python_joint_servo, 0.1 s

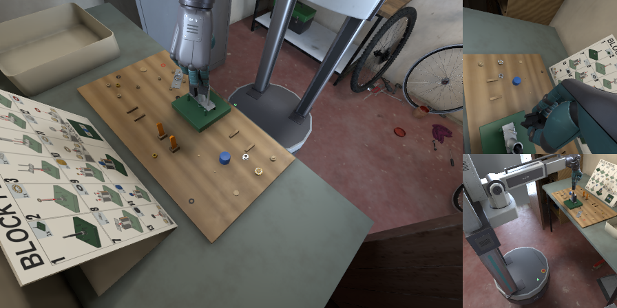R joints 4 91 135 11 -74 -32, 698 -10 994, -26 -13 -96, 85 43 -29, 20, tips 15 28 122, 24 62 123, 6 64 123, -8 29 64, -17 31 56. Torso joints 705. Base. Camera 1005 237 1325, -46 -21 -86, -57 82 11
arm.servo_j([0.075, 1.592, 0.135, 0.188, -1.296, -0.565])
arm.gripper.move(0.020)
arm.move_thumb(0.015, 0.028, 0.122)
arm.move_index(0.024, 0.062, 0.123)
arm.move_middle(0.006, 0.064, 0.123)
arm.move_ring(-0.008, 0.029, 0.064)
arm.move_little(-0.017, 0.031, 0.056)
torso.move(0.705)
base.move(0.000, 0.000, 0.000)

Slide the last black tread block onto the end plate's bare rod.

arm.servo_j([0.070, 1.612, 0.107, 0.068, -1.265, -0.212])
arm.gripper.move(0.005)
arm.move_thumb(0.016, 0.038, 0.119)
arm.move_index(0.023, 0.058, 0.122)
arm.move_middle(0.006, 0.059, 0.121)
arm.move_ring(-0.008, 0.029, 0.063)
arm.move_little(-0.016, 0.031, 0.057)
